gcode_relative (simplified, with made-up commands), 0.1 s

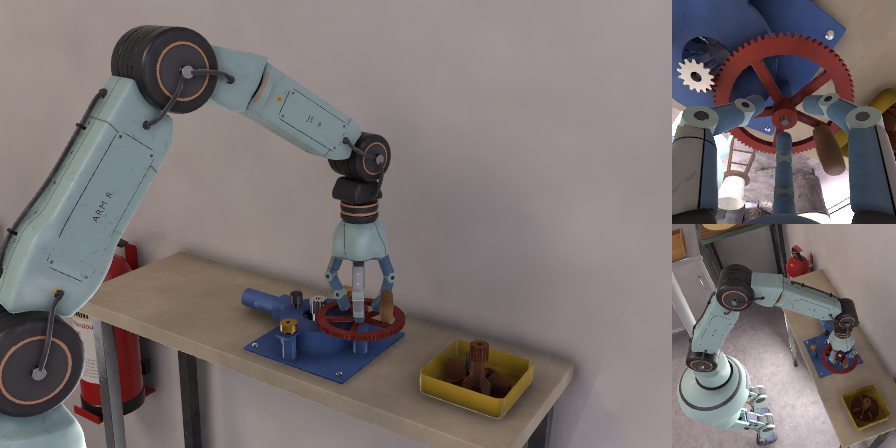R 485 -153 87, -1 -3 -100, -1 -100 3, 42, tips 0 -29 147, 25 15 147, -25 14 147. Base. Camera -453 -739 606, 78 53 -32, 56 -83 0

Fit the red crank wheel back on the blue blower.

G91 G1 X0.3 Y0.9 Z1.9 A0.0 B0.0 C0.0 S46.1
M100 (thumb) 0.0 -2.3 0.1
M100 (index) 1.3 0.5 0.0
M100 (middle) -1.8 2.0 0.0
